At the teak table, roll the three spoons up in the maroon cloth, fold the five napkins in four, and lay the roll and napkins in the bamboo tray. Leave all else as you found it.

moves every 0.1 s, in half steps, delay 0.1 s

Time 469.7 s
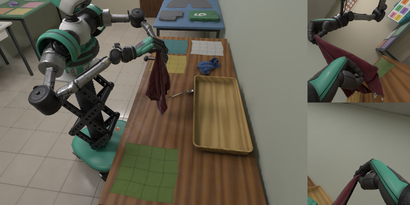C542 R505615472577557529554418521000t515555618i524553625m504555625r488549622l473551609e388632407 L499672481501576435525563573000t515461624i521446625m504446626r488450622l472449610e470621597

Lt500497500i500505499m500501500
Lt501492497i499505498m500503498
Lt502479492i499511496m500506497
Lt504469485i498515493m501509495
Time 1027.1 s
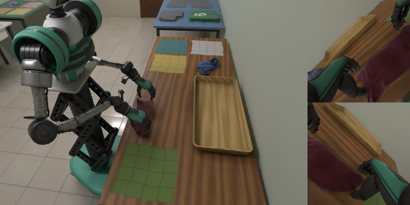C542 R476711442502600500600498498062t515508625i521585625m504585625r487586622l473588609e386654386 L482710501503600499404503528060t515490624i521416625m504416625r487416622l473413609e386664556

R527514495501508502500t500497500l500502499 L520514494501492502500t500502500i500498500m500498500r500498500l500498500
R521510496501506502500i500502500m500502500r500503500l500503499 L515510494t500502500i500498500m500498500r501498500e519504493
R512506496 L510508497501498502500e515502503
R505502497i500501500l500501500 L504504500500498500500r500499500e511500508
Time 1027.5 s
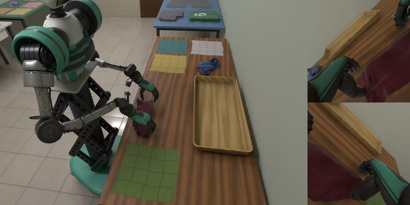C542 R481714440500600500600500492068t515505625i521588625m504588625r488589622l472590609e390656389 L486714500501600500403501523064t515493624i521414625m504414625r487413622l472410609e390665554

hold
hold
L500498500
hold
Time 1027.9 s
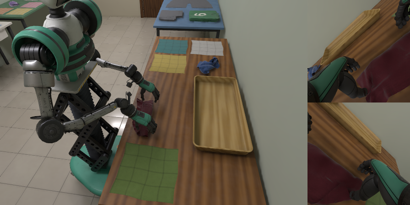C542 R481715440500600500600500492069t515505625i521589625m504589625r487590622l472591608e390656389 L486714500501600500402501522066t515493624i521413625m504413625r487412622l473411609e392665555

R500502500 L500500500
R500504500 L500504500
R500510500 L498510501
R500514500 L499514503
R500518500 L499518503
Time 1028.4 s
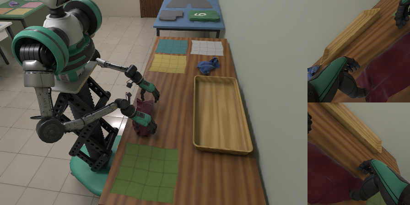C542 R481716440500600500600500492069t515505625i521589625m504589625r487590622l472591608e390656390 L486716500501600500402501522066t515493624i521413625m504413625r487412622l473411609e392665555

R500520500 L501520502
R500520500 L500520500
R500520500 L501518502
R500516500 L501516502
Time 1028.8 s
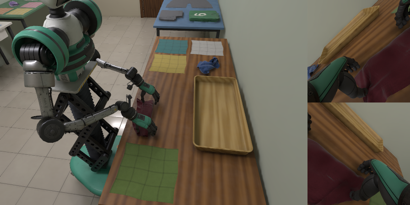C542 R481720440500600500600500492069t515505625i521589625m504589625r487590622l472591608e390657391 L486719501501600500402501522066t515493624i521413625m504413625r487412622l473411609e392665554

R500512500 L501512502
R500506500 L500506500
hold
hold
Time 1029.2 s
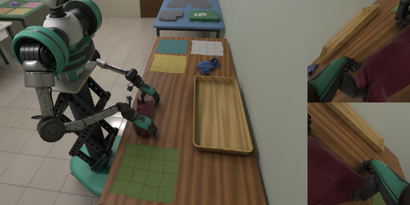C542 R481722440500600500600500492069t514505624i521589625m504589625r487590622l472591608e390657392 L486722501501600500402501522066t515493624i521413625m504413625r487412622l473411609e392665554

Rt501502500i500498500m500498500r500498500l500498501 Li500501500r500502500l500501500
Rt501504500m500499500r500493500l500494501 Lt501494500i500503500m500502500r500506500l500506500
Rt501513500i500493500m500496500 Lt500498500r500502500l499500500
R498504501499500498500t501517500i500492500m500495500r500495500l500496500 Lt500496500r500505500l500503499
Rt501524497i499488499m500492499r500497500l500498500 Lt501488499i500507500m500504499r500504500l500503499
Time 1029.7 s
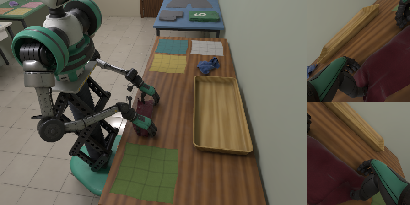C542 R481722440500600500600500492061t515509625i521584625m504586625r487584622l472585610e390657392 L486722501501600500402501522061t515491624i521416625m504414625r487416622l472414610e392665554

Rt501521497i499489499m500492499r500495500l500495500 L500500500499500498500t500496500i500505500m500505500l500503499
Rt500496500i500501500m500499500r500498500l500499500 Lt500497500m500505500l500502500
R502502499501500497500t500492502i501502501r500499500l500499500 Lt500496500i500503500m500501500r500504500l500504500
Rt500490502m500502501 Lt501485498i500508499m500503499r500504500
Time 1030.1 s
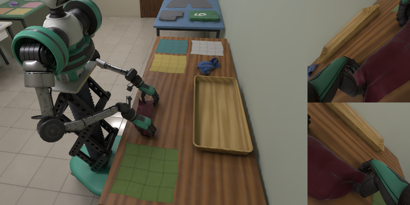C542 R481722440501600500600499492038t515525623i521576625m504580625r487580622l472582610e390658392 L486721501502600500402502522050t515484624i521421625m504419625r487420622l473418609e391665554

R497504499499500498500t500495501i500498500m500497500r500497500l500498500 Lt502475495i500513498m500505499r500504500l500504500
Rm500495500r500496500l500497500 Lt502476494i500513498m500508499r500504500l500504500
Rt500499501i500496500m500495500r500495500l500497500 L500500500499500498500t501482495i500511498m500508499r500506500l500506500
Rm500495500r500496500l500497500 Lt500494499i500506500m500507500r500507500l500507500
